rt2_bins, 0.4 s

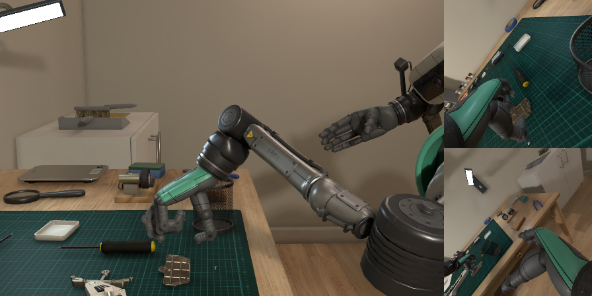R 467 50 912, 0 95 -32, 97 -8 -23, 96, tips 15 -12 123, 21 106 124, 4 106 125, -13 107 122, -28 104 102. L 503 517 774, -9 9 -99, -78 -62 1, 31, tips 16 -15 108, 16 -79 109, 6 -44 74, -10 -41 66, -22 -39 60. Camera -75 1028 1080, 67 -72 -18, -73 -69 0

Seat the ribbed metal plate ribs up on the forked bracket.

0 128 128 128 128 128 128 0 128 128 128 128 128 128 128 128 128 128 128 128 128 128 128 114 142 132 128 128 140 172 128 128 128 128 128 128 128 128 128 128 128 128 128 128 128
